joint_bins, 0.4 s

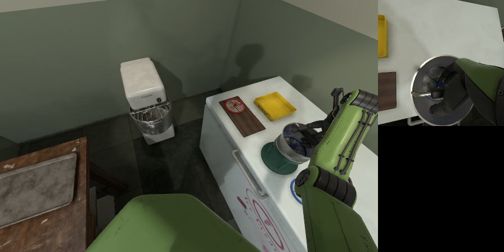R joints 54 1 58 -111 68, 639 -150 213, -21 55 -81, 29 -75 -59, 64, tips 15 7 125, 21 86 126, 4 86 125, -13 87 121. Torso joints 856. Base. Camera 107 42 735, 45 34 -83, 60 -80 0

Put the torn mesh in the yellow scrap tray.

147 135 121 121 100 172 128 129 128 128 128 128 128 128 128 128 128 128 128 128 128 128
